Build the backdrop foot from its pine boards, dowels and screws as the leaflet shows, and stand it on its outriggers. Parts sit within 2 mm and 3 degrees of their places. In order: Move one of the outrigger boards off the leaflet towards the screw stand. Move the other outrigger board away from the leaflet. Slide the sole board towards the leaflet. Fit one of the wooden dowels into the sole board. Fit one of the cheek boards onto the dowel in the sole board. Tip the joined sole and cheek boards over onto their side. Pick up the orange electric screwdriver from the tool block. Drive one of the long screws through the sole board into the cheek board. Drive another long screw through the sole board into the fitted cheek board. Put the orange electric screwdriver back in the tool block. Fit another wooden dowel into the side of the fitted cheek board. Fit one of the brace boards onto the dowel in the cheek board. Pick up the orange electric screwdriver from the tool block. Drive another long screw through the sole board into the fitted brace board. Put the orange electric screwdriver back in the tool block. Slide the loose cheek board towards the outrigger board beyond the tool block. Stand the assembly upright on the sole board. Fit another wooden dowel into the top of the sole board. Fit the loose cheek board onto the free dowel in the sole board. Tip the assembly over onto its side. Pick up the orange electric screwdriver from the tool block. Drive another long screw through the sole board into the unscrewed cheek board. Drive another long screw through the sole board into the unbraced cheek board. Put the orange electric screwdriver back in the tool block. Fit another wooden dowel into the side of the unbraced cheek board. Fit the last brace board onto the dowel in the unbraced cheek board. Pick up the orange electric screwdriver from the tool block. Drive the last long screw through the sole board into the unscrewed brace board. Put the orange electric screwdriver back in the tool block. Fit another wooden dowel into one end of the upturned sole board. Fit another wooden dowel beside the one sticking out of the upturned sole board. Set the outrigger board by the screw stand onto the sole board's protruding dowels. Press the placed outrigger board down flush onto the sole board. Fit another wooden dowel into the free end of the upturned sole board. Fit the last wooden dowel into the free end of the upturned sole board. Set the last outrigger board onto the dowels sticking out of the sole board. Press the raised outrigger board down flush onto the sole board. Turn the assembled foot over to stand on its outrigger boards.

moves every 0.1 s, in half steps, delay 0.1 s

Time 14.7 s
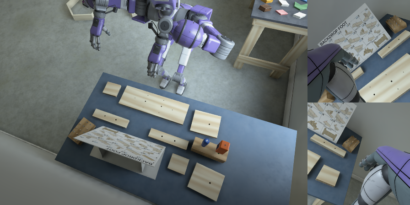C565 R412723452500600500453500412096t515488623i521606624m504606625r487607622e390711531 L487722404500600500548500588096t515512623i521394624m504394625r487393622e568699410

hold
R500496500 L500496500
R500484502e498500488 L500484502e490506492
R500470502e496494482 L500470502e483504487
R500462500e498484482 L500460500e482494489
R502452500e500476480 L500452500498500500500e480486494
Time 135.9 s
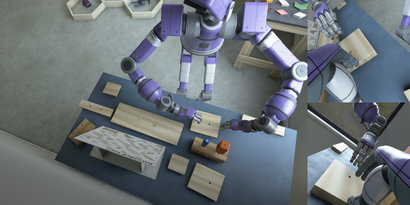C565 R541787352547587484582450472044t515517624i521576626m504576626r488577622e452739418 L595791336500600500595500467096t515512623i521395625m504394625r487393621e657721382

R501530502 L498526501
R503528500 L497526500
R507522499 L496522501
R509512495 L491514502e496500495
R512504496 L490508503
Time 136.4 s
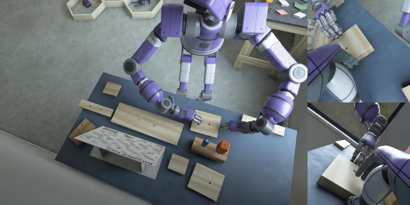C565 R542794352547587484582450472044t515517624i521576626m504576626r488577622e455743418 L594797337500600500595500467096t515512623i521395625m504394625r487393621e655723381

R510500497 L491500502
R509500498 L494500505
R506502498 Lm500497500
Rt500503501 Lm500495499
Rt500504501 Lm500494499
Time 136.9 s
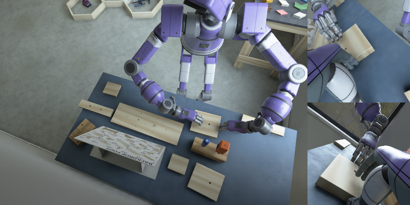C565 R544794351546587484582451472047t515514625i521576626m504576626r488577622e455743417 L593797337500600500595500468096t515512623i521395625m504397626r487394622e655723381

Rt500505500 L497502500m500493499
Rt499506500
Lm499492499r501498500
R506500501t499506500 Lm499492498
R507492499500498500500t499507499e498490491 Lm499491498
R509482498501500502500 Lm500491498
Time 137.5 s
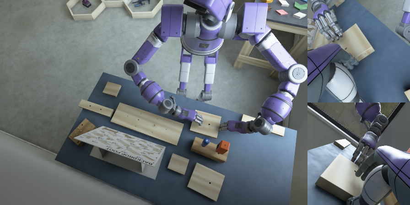C565 R544794352546587484583451472047t515514625i521576626m504576626r488577622e455742417 L593797337500600500595500468096t515512623i521395625m504396626r488393622e655723381

R512470496501500504500t500509499 L497502502m500491498
R515462496502500506500 L500502503
R516454495502500509500t501512499 Lm500490498r499499499
R522450493503500510500t501513499 L500500503m501490497
R528446491504500512500t501514499 L501500502m501489497
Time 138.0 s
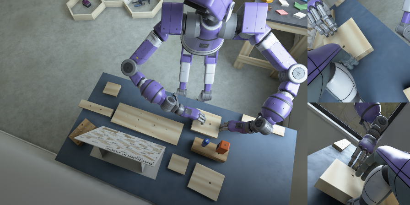C565 R546784350538591486586459470049t514512625i521576626m504576626r488577622e452731408 L594797337500600500595500468096t515512623i521395625m503396626r488393621e655723381

R533446490504498512500t501515498e511446449 L500500500
R537446489504498512500t501516498 L500500500m500488497
R541450488504500512500t501517498 L500500500
R546458487506500511500 L503500500m500487497r500498500
R552460485504500512500t502515498 L504500499
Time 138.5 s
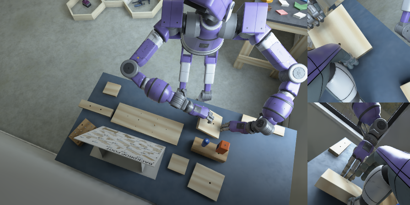C565 R554770348526596491591472469045t514516624i521576626m504576626r488577622e457718395 L596797336500600500595500468096t515512623i521395625m504395625r487393621e655723382

R555466483504500512500 L504500499
R557472481504500512500t503515498 L502500499m500489497
R559478482504500512500 L502500499r500501500
R564484481504500512500e564474453 L502500499
R570488479504500512500 L503498498
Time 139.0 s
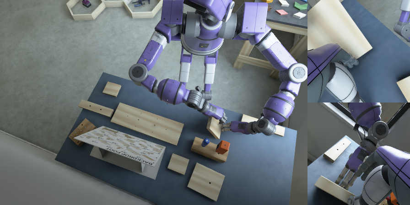C565 R568760343513599495594486468041t515520624i521576626m504576626r488577622e472710382 L597797336501600500595499468096t515512623i521395625m504392625r487393622e655723382

R565496480506500511500 L506496498
R555504483505500509500t502508500 L509492495m500493498
R545508486503500508500t502502501 L511486494
R537508489502500506500t501497502 L512486493m500495498
R527508492501500504500t501492502 L512488496m500498499
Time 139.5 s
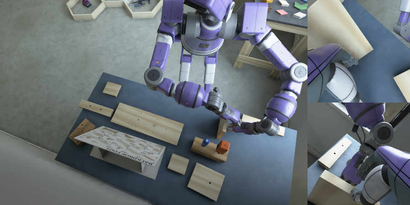C565 R581758338504600499595496468029t516532622i521576626m504576626r488577622e487707375 L600795335500600500595500468096t515512623i521395625m504388624r487393622e656722382

R521510494501500504500t501490502 L510490497m500501500
R516510495501500504500t501489502 L512492496m500505501
R510508497t500490502 L518488494m500507502
R506504498t501492501 L531476488
R503498500t500495501 L549460482
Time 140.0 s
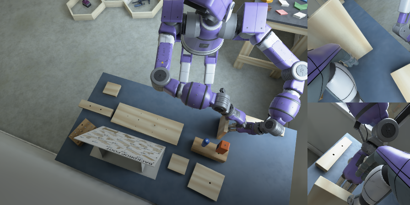C565 R586757337500600500595500468044t516517625i521576626m504576626r488577622e495705373 L606791333500600500595500467096t515512623i521395625m504392625r487393622e658720383

R500492500t500497500 L549462482
Rt499500500 L527480492m500501500
Rt499502499
hold
hold
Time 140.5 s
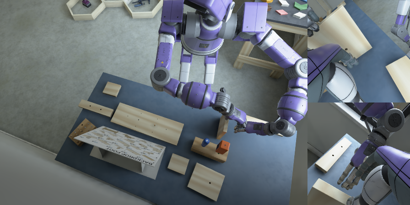C565 R586756337500600500595500468045t515516625i521576626m504576626r488577622e495705373 L612786331500600500595500467096t515512623i521395625m504394625r487393622e660717384

Rt500501500
hold
hold
hold
hold
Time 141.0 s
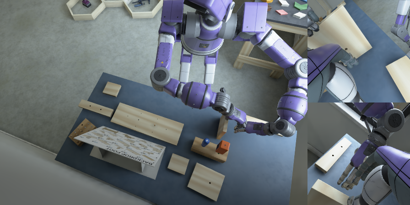C565 R586756337500600500595500468044t515517624i521576626m504576626r488577622e494705373 L612786331500600500595500467096t515512623i521395625m504394625r487393622e660717384

hold
hold
hold
hold
R494500505500496500500
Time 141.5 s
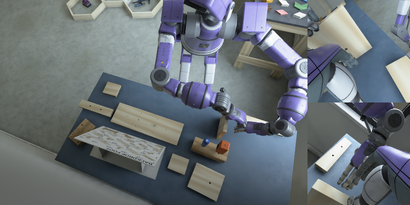C565 R586756337500600500595500468044t515517624i521576626m504576626r488577622e494705373 L612786331500600500595500467096t515512623i521395625m504394625r487393622e660717384

R485502509500492500500
R475508514500486500500
R472516516500482500500
R480532513500486500500e482514506
R489548506500492500500
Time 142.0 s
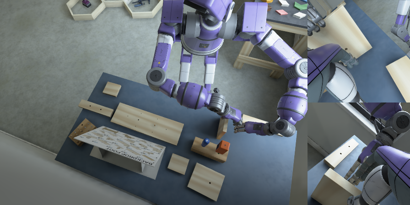C565 R580760340500600500598499480044t515517624i521576626m504576626r488577622e489708374 L612786331500600500595500467096t515512623i521395625m504394625r487393622e660718384

R495560504 L502500499
R498564501
R500560500
R500550500
R500534500
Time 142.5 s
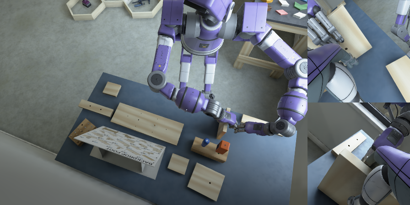C565 R580776341500600500598500481044t515517624i521576626m504576626r488577622e490717376 L612786331500600500595500467096t515512623i521395625m504394625r487393622e660718384

R500518500
R500508500
hold
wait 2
Rt500505500i500495500m500495500r500495500
Rt500510500i500490500m500489500r500490500
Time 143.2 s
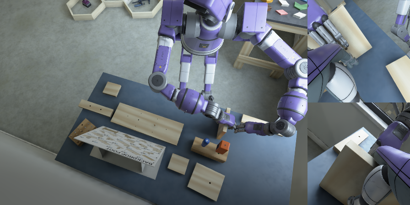C565 R580778341500600500598500481042t515518624i521575626m504575626r488576622e490718376 L612786331500600500595500467096t515512623i521395625m504394625r487393622e660718384

Rt500512500i500488500m500487500r500488500
Rt500511500i500488500m500488500r500488500
Rt500504500i500494500m500494500r500495500
Rt500504500i500495500m500497500r500495500
Rt501515495i500491497m500496498r500493500
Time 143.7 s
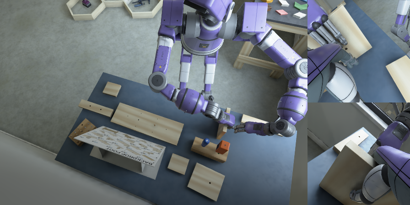C565 R580778341500600500598500481017t515529625i521562626m504561626r488562622e490718376 L612786331500600500595500467096t515512623i521395625m504394625r487393622e660718384

Rt504533485i499481492m500490495
Rt505541478i499476488m501487493
Rt504535483i499478491m501489495r501493497
Ri500477490m501488495
Rt503531486i500478491m500489495
